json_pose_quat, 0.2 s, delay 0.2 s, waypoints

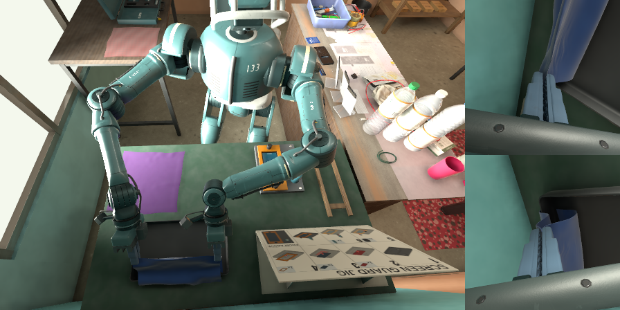R 717 -149 91, 65 21 -73, -70 -21 -68, 2. L 650 85 95, 65 20 -73, -70 -20 -69, 2. Base. Camera 692 115 798, -48 -8 -87, -23 97 4
{"right": {"position": [0.717, -0.149, 0.091], "rotation": [0.298, -0.747, 0.555, -0.213], "gripper": 0.002}, "left": {"position": [0.650, 0.085, 0.095], "rotation": [0.298, -0.745, 0.556, -0.216], "gripper": 0.002}, "base": [0.000, 0.000, 0.000]}

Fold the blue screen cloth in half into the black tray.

{"right": {"position": [0.679, -0.160, 0.053], "rotation": [0.249, -0.763, 0.569, -0.177], "gripper": 0.000}, "left": {"position": [0.613, 0.073, 0.056], "rotation": [0.254, -0.763, 0.565, -0.183], "gripper": 0.000}}
